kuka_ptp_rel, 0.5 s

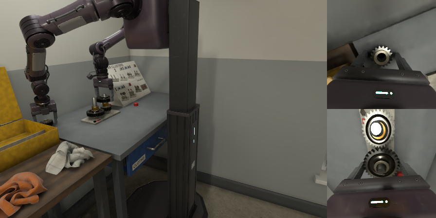R joints 77 10 -110 89 -67 -13 79, 393 5 904, 0 0 -100, 100 0 0, 98. L joints 64 40 -104 64 -38 -4 88, 567 277 819, 24 -11 -97, -43 -90 0, 82. Torso joints 875. Base. Camera -457 893 1237, 43 -84 -32, -89 -45 -1

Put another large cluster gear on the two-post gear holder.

R: PTP_REL {A1 -0.24, A2 -0.08, A3 -0.15, A4 -0.33, A5 0.25, A6 -0.10, A7 -0.24}
R: GRIP(87.7)
L: PTP_REL {A1 0.11, A2 -0.07, A3 0.05, A4 -0.05, A5 -0.16, A6 0.02, A7 0.02}
